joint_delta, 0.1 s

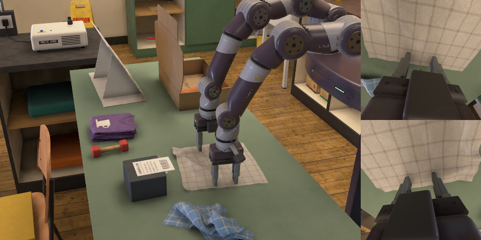R joints -8 60 27 67 0 26 -81, 504 -126 13, 0 0 -100, 100 -2 0, 56. L joints -13 70 11 72 0 28 -82, 518 84 14, 0 0 -100, -100 9 0, 55. Torso joints 812. Base. Camera 924 1137 815, -22 -86 -47, -97 25 -1

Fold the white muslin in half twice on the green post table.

R501506499495500500499500 L499504500497500499501500 B500500500
